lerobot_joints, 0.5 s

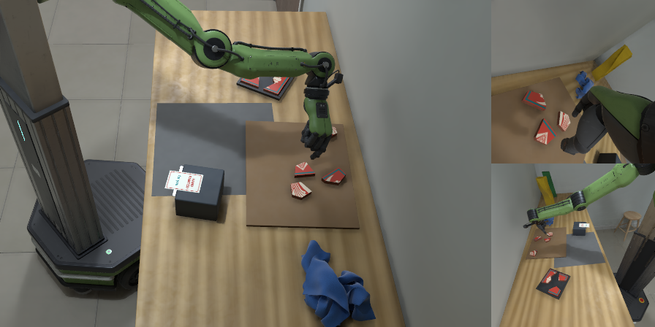R joints 28 46 43 -92 78, 352 -655 114, -28 11 -96, -40 -92 1, 30, tips 15 16 125, 15 78 125, 6 44 74, -10 40 66. Torso joints 838. Base. Camera -492 -1233 1231, 46 44 -77, 74 -67 6
{"j1.pos": 27.8, "j2.pos": 45.6, "j3.pos": 43.0, "j4.pos": -92.3, "j5.pos": 77.7, "grip.pos": 31, "thumb_x.pos": 15.3, "thumb_y.pos": 15.5, "thumb_z.pos": 124.7, "index_x.pos": 15.1, "index_y.pos": 77.7, "index_z.pos": 125.4, "middle_x.pos": 6.3, "middle_y.pos": 43.7, "middle_z.pos": 74.0, "ring_x.pos": -10.0, "ring_y.pos": 40.3, "ring_z.pos": 66.1, "t1.pos": 838.3, "forward.pos": 0.0, "left.pos": 0.0, "turn_left.pos": 0.0}

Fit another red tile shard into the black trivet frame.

{"j1.pos": 28.0, "j2.pos": 45.8, "j3.pos": 43.1, "j4.pos": -92.5, "j5.pos": 77.5, "grip.pos": 32, "thumb_x.pos": 15.2, "thumb_y.pos": 15.4, "thumb_z.pos": 124.6, "index_x.pos": 15.3, "index_y.pos": 78.0, "index_z.pos": 125.4, "middle_x.pos": 6.3, "middle_y.pos": 43.7, "middle_z.pos": 74.1, "ring_x.pos": -10.1, "ring_y.pos": 40.3, "ring_z.pos": 66.2, "t1.pos": 812.2, "forward.pos": 0.0, "left.pos": 0.0, "turn_left.pos": 0.0}
